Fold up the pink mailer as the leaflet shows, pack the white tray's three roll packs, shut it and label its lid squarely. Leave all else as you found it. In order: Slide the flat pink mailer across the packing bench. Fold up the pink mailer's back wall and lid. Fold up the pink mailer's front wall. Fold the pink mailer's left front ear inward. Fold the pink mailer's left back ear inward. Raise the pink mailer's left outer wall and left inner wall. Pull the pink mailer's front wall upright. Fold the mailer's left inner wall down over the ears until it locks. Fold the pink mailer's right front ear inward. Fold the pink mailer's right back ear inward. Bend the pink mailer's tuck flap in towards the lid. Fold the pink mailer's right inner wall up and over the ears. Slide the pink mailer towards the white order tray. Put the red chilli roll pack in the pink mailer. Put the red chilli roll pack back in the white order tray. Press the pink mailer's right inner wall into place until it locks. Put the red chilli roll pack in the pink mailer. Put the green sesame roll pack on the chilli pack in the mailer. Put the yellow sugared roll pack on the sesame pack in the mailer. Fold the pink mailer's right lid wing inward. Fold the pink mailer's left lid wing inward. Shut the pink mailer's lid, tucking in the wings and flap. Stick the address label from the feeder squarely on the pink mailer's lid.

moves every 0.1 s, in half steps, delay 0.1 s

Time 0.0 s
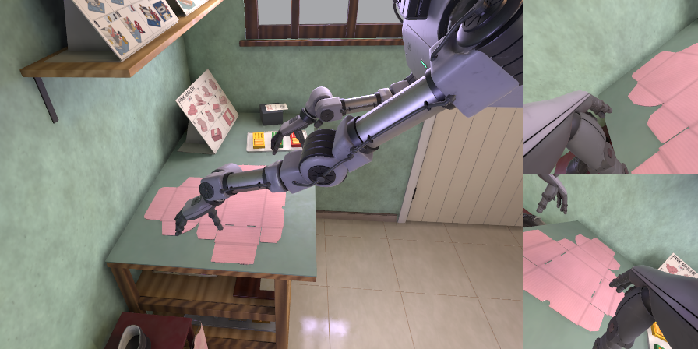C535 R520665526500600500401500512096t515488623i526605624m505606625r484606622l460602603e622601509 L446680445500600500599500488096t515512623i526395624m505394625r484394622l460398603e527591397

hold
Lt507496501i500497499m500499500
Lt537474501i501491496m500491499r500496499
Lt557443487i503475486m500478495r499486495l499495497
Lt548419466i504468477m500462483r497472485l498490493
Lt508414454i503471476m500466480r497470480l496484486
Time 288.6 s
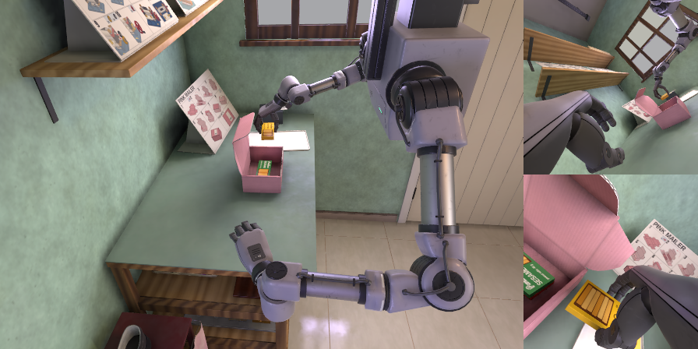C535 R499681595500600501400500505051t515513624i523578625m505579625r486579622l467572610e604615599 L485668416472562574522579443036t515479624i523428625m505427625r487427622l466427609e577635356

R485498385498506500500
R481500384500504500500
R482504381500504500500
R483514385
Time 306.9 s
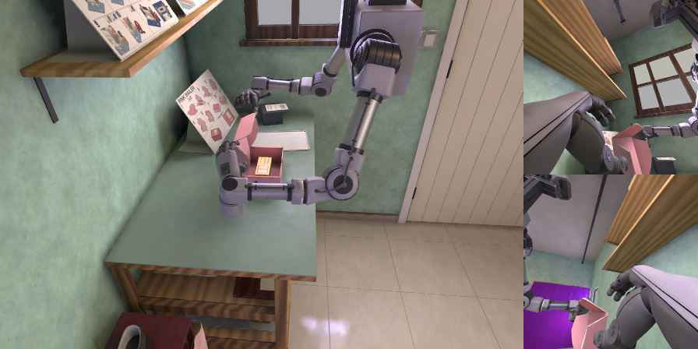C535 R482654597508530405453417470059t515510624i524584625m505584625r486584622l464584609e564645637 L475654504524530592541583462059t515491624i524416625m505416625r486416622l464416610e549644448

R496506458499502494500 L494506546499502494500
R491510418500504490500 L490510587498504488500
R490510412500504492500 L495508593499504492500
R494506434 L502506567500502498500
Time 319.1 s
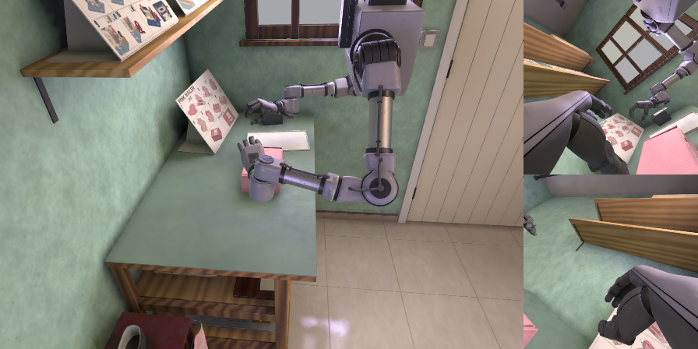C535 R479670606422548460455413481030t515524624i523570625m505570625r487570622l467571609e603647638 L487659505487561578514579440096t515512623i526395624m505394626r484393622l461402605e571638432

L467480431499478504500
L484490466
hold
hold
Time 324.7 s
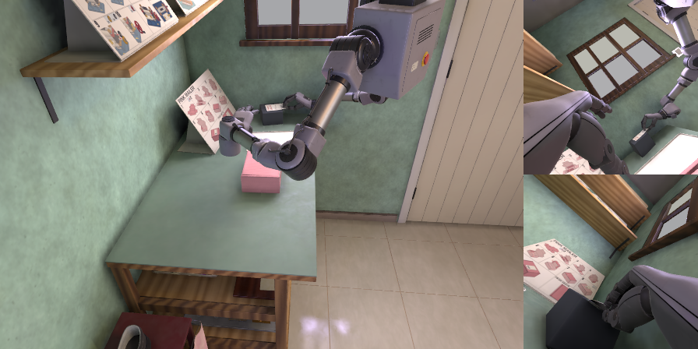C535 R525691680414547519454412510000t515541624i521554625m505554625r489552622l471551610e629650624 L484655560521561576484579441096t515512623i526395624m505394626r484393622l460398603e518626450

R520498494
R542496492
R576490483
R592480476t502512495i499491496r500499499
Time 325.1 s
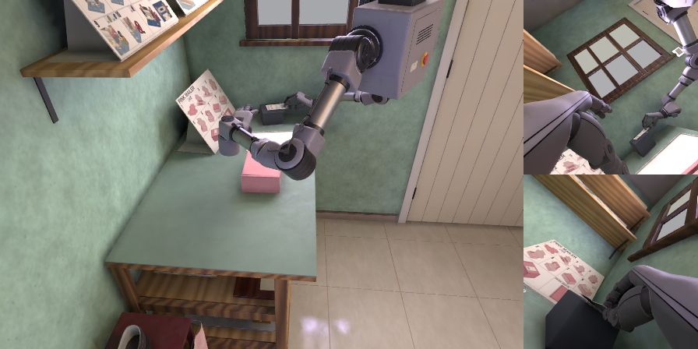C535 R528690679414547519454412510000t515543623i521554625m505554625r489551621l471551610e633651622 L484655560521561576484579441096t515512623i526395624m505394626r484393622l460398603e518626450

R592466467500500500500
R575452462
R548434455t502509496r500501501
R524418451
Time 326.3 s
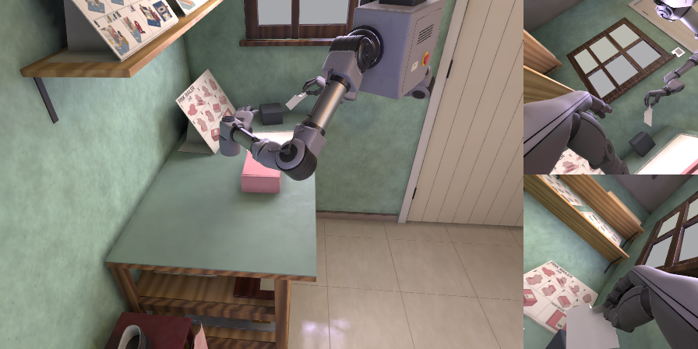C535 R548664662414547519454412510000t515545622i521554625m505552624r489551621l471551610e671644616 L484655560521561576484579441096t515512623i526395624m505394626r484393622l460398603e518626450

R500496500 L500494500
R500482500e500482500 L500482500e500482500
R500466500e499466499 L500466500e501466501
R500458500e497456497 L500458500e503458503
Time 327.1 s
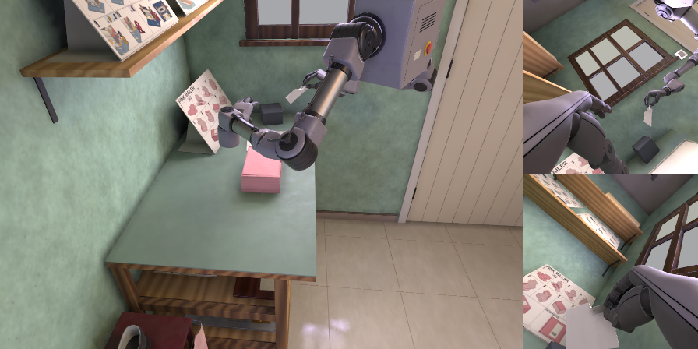C535 R548655662414547519454412510000t515545622i521554625m505552624r489551621l471551610e671635616 L485646560521561576484579441096t515512623i526395624m505394626r484393622l460398603e518618450

hold
hold
hold
B499502500
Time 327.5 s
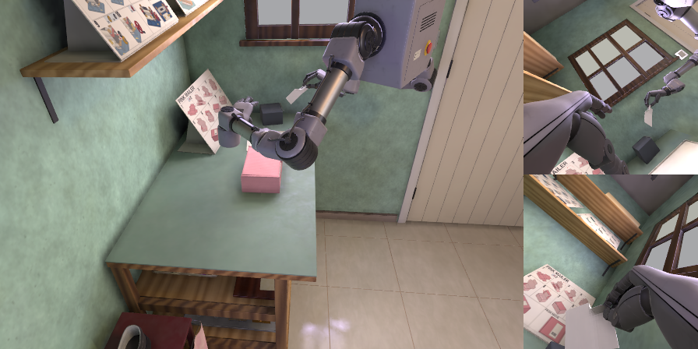C535 R548655662414547519454412510000t515544623i521553625m505552624r489550621l471551610e671635616 L485646560521561576484579441096t515512623i526395624m505394626r484393622l460398603e518618450

B497506500
B493513499
B490520498
B486526497
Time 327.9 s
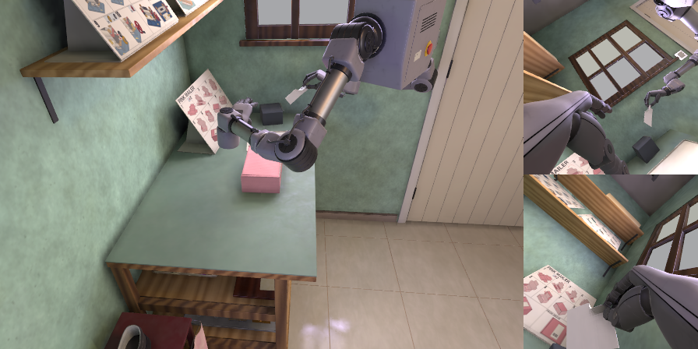C535 R548655659414547519454412510000t515544623i521553625m505552624r489550621l471551610e670635614 L484646557521561576484579441096t515512623i526395624m505394626r484393622l460398603e517618448

B483533496
B480538496
B477544495
B475548495
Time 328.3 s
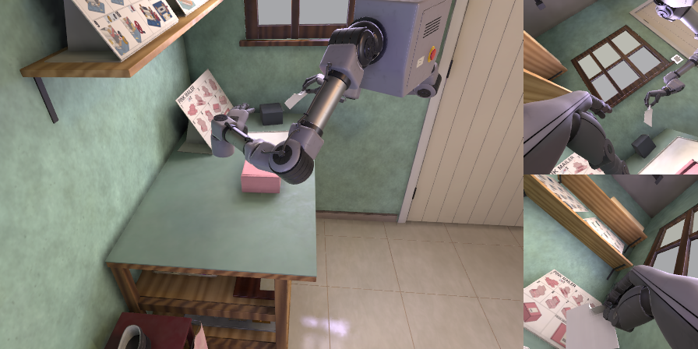C535 R546655644414547520454412511000t515544623i521553625m505552624r489550621l471551610e668635599 L480646543522561576483579441096t515512623i526395624m505394626r484393622l460398603e513618435

B472554494
B470558494
B469560493
B468562493
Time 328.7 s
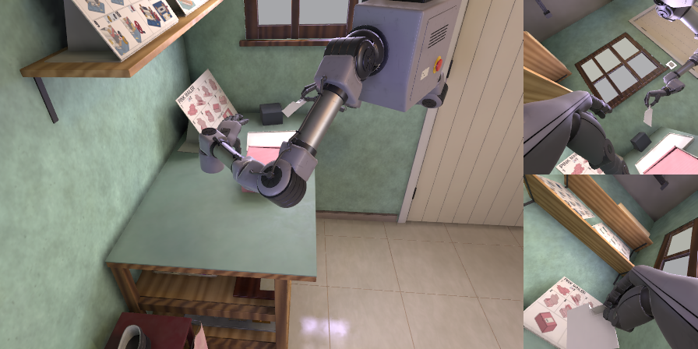C535 R542655619414547521454412512000t515544623i521553625m505552624r489550621l471551610e663635574 L475646520523561575482579441096t515512623i526395624m505394626r484393622l460398603e506618412

B467565493
B466568493
B466567493
B465567492
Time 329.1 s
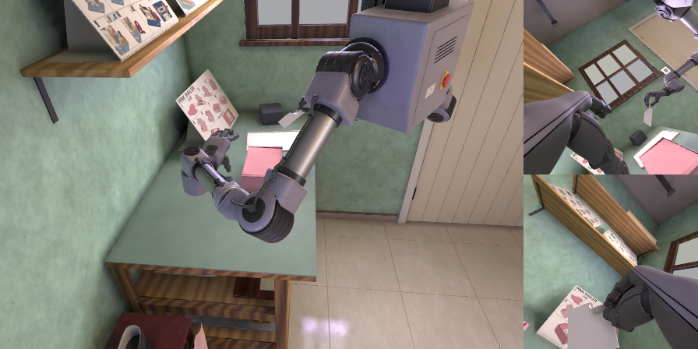C535 R536655591415547523455412513000t515544623i521553625m505552624r489550621l471551610e657635544 L467646493525561575481579442096t515512623i526395624m505394626r484393622l460398603e496618385

B466566492
B466566493
B467563493
B469560493
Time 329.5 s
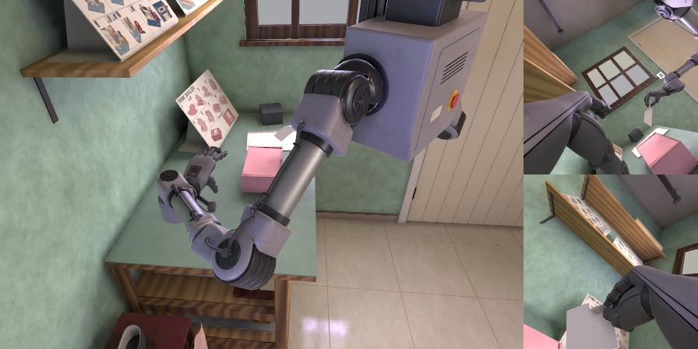C535 R530655562415547525455412514000t515544623i521553625m505552624r489550621l471551610e650635512 L459646465526561574479579442096t515512623i526395624m505394626r484393622l460398603e486618357

B471557494
B472554494
B474549495
B476545495
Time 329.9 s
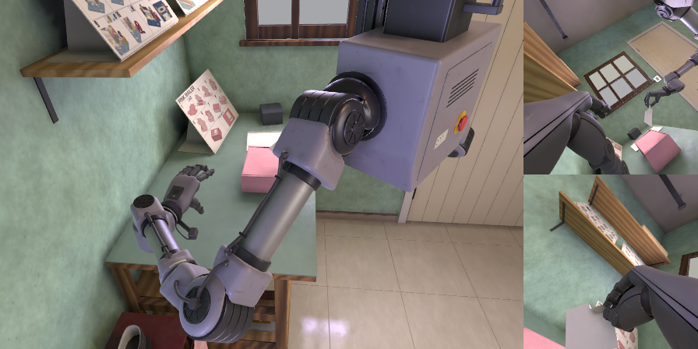C535 R525655538416547527455412514000t515544623i521553625m505552624r489550621l471551610e643635485 L452646443527561574478579443096t515512623i526395624m505394626r484393622l460398603e476618333

B480540496
B483534496
B486528497
B489521498
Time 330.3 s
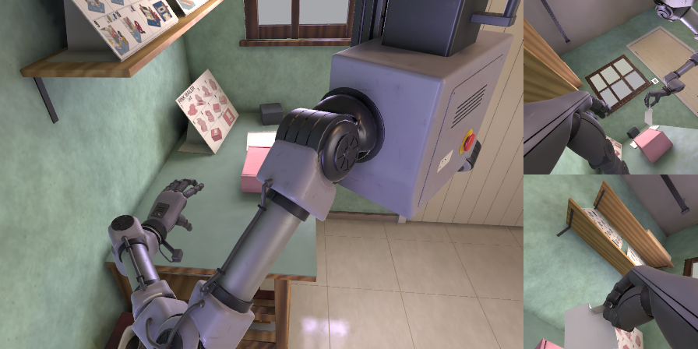C535 R521655522416547528455412515000t515544623i521553625m505552624r489550621l471551610e638635466 L447646427528561574478579443096t515512623i526395624m505394626r484393622l460398603e469618316

B492515498
Rt502508497i499490496m500497499r500499500 B496508499
hold
hold
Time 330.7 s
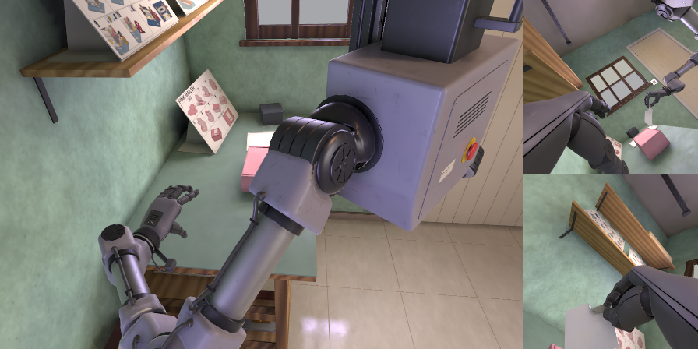C535 R519655516416547528455412515000t515544623i521553625m505552624r489549621l471551610e636635458 L445646422529561574477579443096t515512623i526395624m505394626r484393622l460398603e467618309

hold
hold
hold
R487500516502502494500t501504499i500495498m500499500
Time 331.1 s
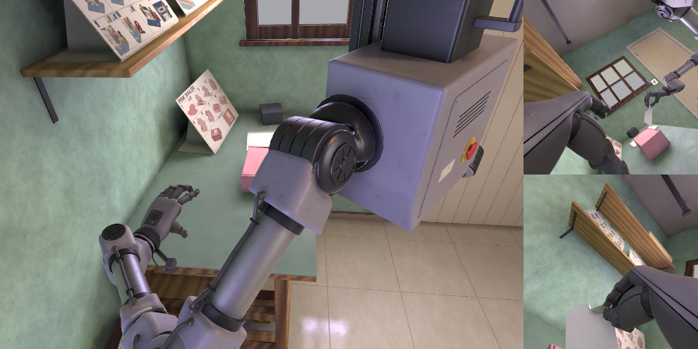C535 R519655517416547528455412515000t515544623i521553625m505552625r489549621l471551610e636635458 L445646422529561574478579443096t515512623i526395624m505394626r484393622l460398603e467618310

R476498532506504489500t500501500i500499500m500499500
R470494543507506488500t500499500i500501500m500501500r500501500l500501500
R471494546509508486500
R468494552509508482500t500499500i500501500m500502500r500502500l500502500
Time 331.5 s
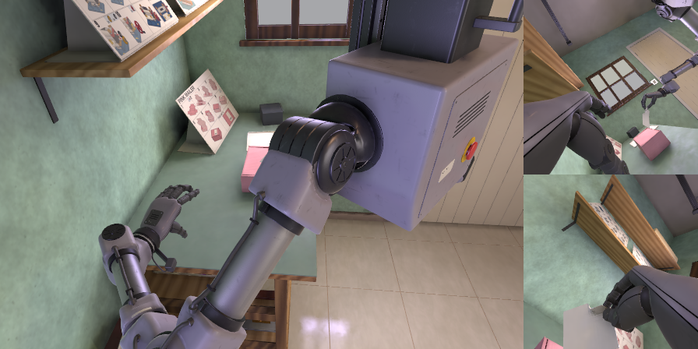C535 R515655522420551531451414513000t515543623i521554625m505552625r489549621l471551610e630638457 L445646422529561574478579443096t515512623i526395624m505394626r484393622l460398603e467618309

R463494555511510480500t500499500i500502500r500502500l500502500
R456494564512510479500t500494500i500505500m500505500r499506500l499505500
R453496570512512476500t500491500m500506500r499508500l498507500
R448494577513512474500t500490501r499508501l499505500
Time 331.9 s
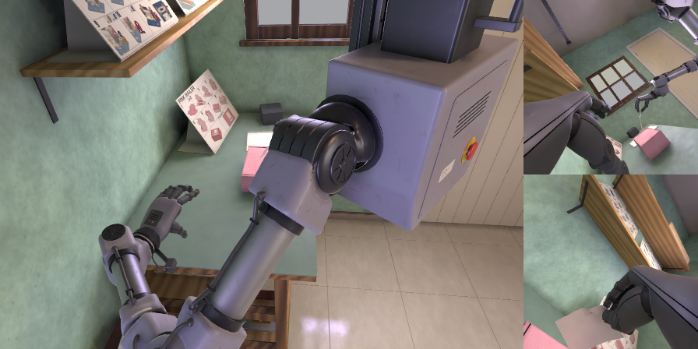C535 R507654536430559540439421510003t515539623i521558625m505556625r489554621l470555609e614645456 L445646422529561574478579443096t515512623i526395624m505394626r484393622l460398603e467618309

R444494578514512473500t500492501i500502500m500503500l499506500
R458496559512510479500t500494501r500503500
R481500526
Rt500499500r500501500
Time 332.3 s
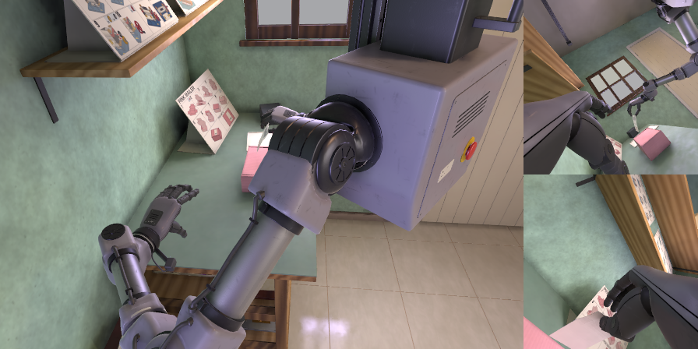C535 R499653549442565549429430508015t515530624i522560625m505560625r488560622l469561609e594645461 L445646422528561574477579443096t515512623i526395624m505394626r484393622l460398603e467618309

Rt500501500
R499500502
Rt500502500
R500500500t500502500
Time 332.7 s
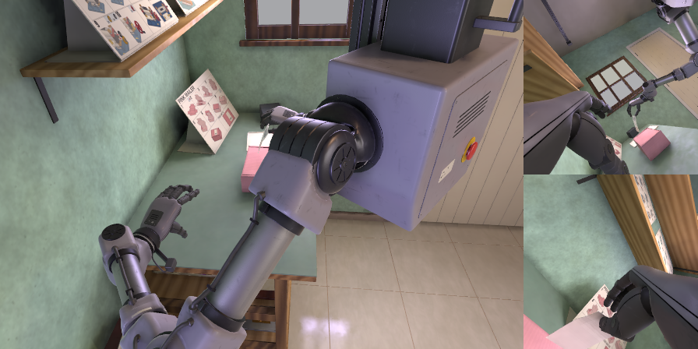C535 R498653550443565550428431508016t515530624i522560625m505560625r488561622l469562609e593645461 L445646422529561574478579443096t515512623i526395624m505394626r484393622l460398603e467618309

Rt500503500
hold
Rt500502500
hold
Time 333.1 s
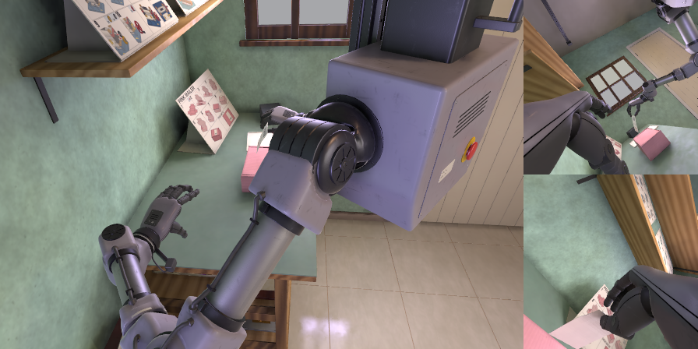C535 R498653550443565550428431508013t515532624i522560625m505560625r488561622l469562609e593645461 L445646422529561574478579443096t515512623i526395624m505394626r484393622l460398603e467618309

hold
hold
R490514502495504506500
R479526504487508513500
R471534505485508516500
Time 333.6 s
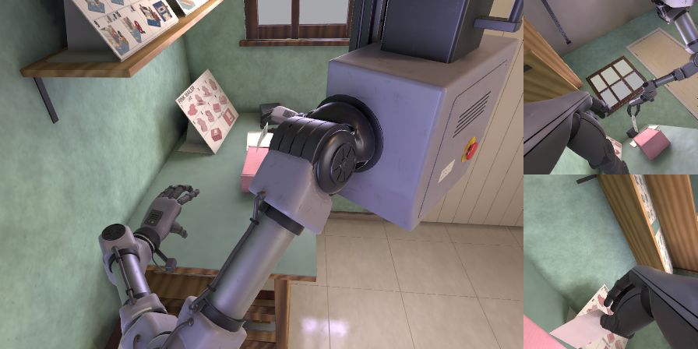C535 R498654550443565550429430510012t515533624i522560625m505561625r488561622l469562609e592645461 L445646422529561574478579443096t515512623i526395624m505394626r484393622l460398603e467618309

R473530504486508514500
R485520503491506508500
hold
R500500500
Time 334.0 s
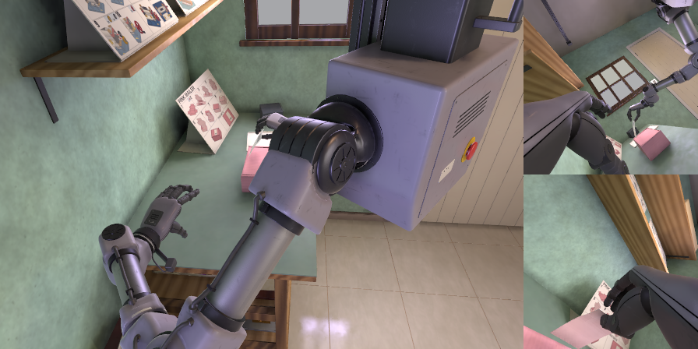C535 R493660550439564547437425521012t515533624i522560625m505561625r488561622l469562609e587645460 L445646422529561574478579443096t515512623i526395624m505394626r484393622l460398603e467618309

hold
hold
hold
hold
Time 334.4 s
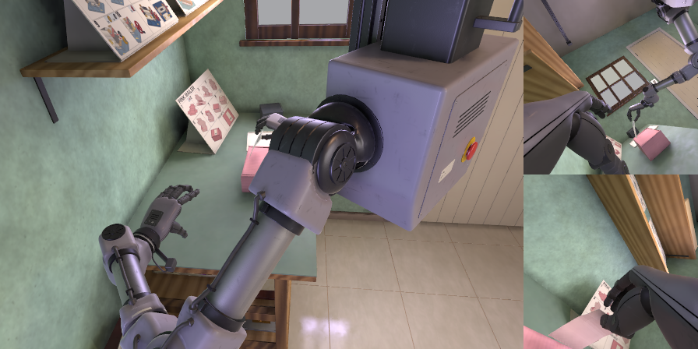C535 R493660550440565547437426521012t515533624i522560625m505561625r488561622l469562609e587645460 L445646422529561574478579443096t515512623i526395624m505394626r484393622l460398603e467618309

R499500502t499499500
hold
hold
hold
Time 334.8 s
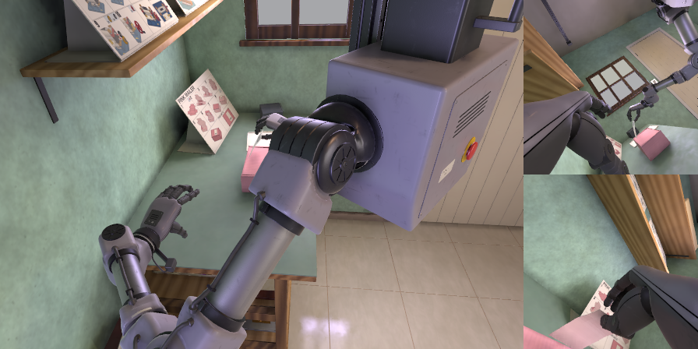C535 R493660551440565547436426521013t515533624i522560625m505561625r488561622l469562609e587645460 L445646422529561574478579443096t515512623i526395624m505394626r484393622l460398603e467618309

hold
hold
R504512498500496500500t501500500
R508526496501494498500t501500501
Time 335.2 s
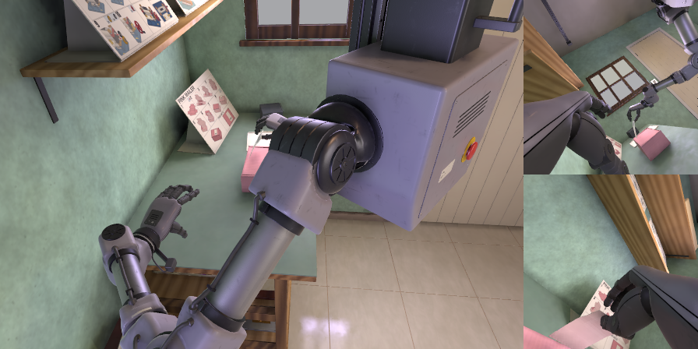C535 R493660551439565547437426521013t514532624i522560625m505561625r488561622l469562609e587645460 L445646422529561574478579443096t515512623i526395624m505394626r484393622l460398603e467618309

R520536498
R528540497t500501500
R534542496500498497500
R532542495499498492500
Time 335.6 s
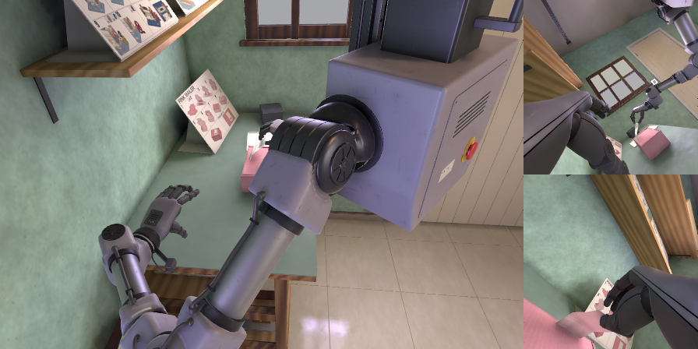C535 R497668550439565546435426519013t515533625i522560625m505561625r488561622l469562609e591645461 L445646422529561574477579443096t515512623i526395624m505394626r484393622l460398603e467618309

R525540497496498479500
R517538498495500468500
R508532499496500463500
R504528501496500463500
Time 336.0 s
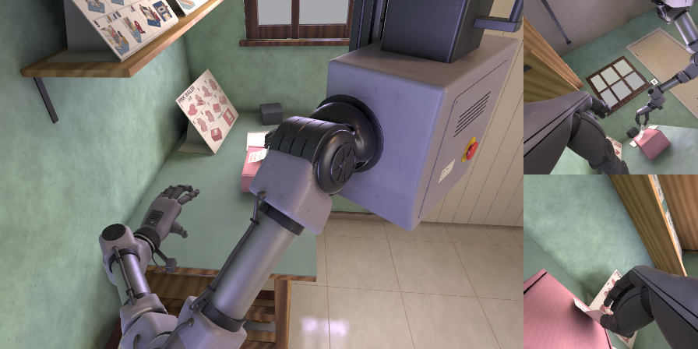C535 R502676549450575543424438519012t515533625i522560625m505561625r488561622l469562609e593645460 L445646422529561574478579443096t515512623i526395624m505394626r484393622l460398603e467618309

R500524500495502462500
R497522500496502461500
R496518499497500462500
R497516500496500463500
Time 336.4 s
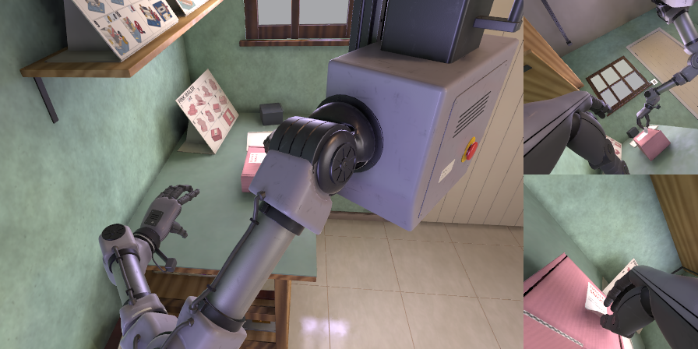C535 R503682549472587541410461521012t515533625i522560625m505561625r488561622l469562609e585645459 L445646422529561574478579443096t515512623i526395624m505394626r484393622l460398603e467618309

R496514502495500462500
R494514501495500465500t500499499
R494508501498500477500
hold
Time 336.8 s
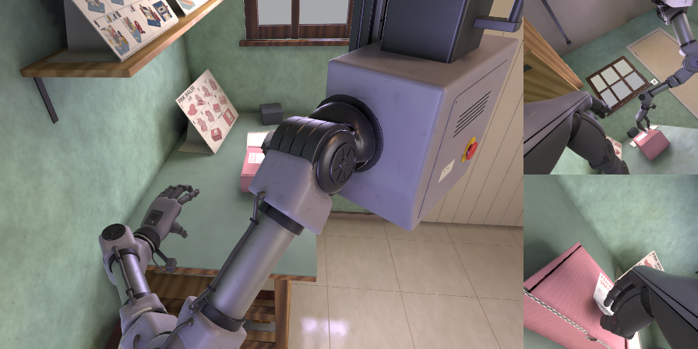C535 R503685549494592538404485522014t514532624i522560625m505561625r488561622l469562609e575643461 L445646422529561574477579443096t515512623i526395624m505394626r484393622l460398603e467618309

Rt501501500
hold
R498500499500500497500
R497502500499500492500
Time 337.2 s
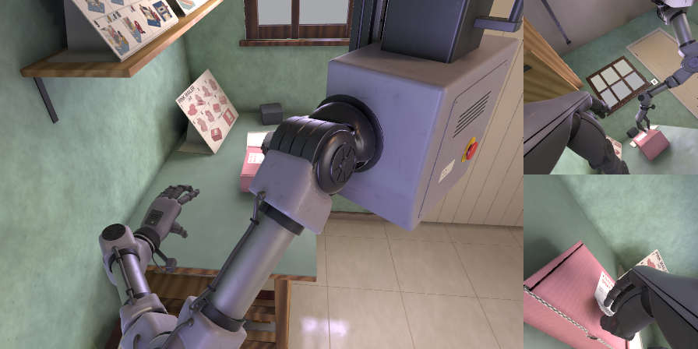C535 R503685549496592538403487522014t515532624i522560625m505561625r488561622l469562609e574642461 L445646422529561574478579443096t515512623i526395624m505394626r484393622l460398603e467618309

R493504502498500483500
R490504502498500477500t501502500
R489504501498498477500
R496510499498498477500t500504499r500497500l501497500
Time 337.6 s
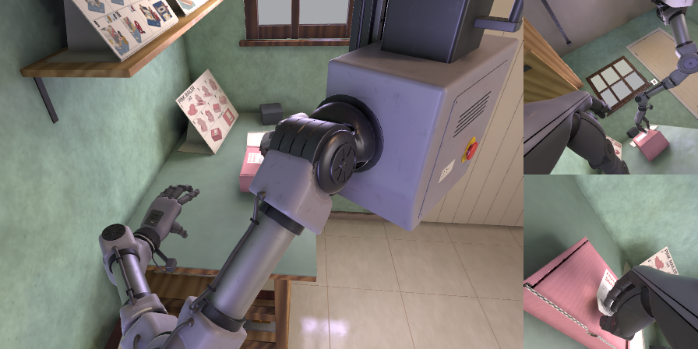C535 R502685550507593537402499522015t516531625i522561625m505561625r488561622l469562609e569640462 L445646422529561574478579443096t515512623i526395624m505394626r484393622l460398603e467618309

R502516494498500480500t500505499i500499500m500499500r500496500
R508518493497500487500t500503499m500499500r500499500l500499500
R512518492498500493500t500501500i500501500m500501500r500503500l499503500
R515518491t500500499m500502500r500504500
